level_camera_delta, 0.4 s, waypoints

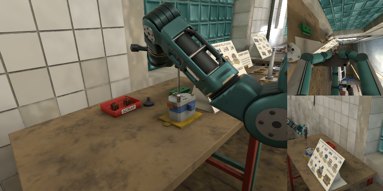R 103 60 611, 45 7 89, 55 -80 -21, 30, tips 0 -19 149, 17 10 149, -26 15 151. Base. Camera 346, -3 34 94, 100 8 0

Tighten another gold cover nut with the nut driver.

R501502502500530501485t498511495i472498487m542482470 B500500500
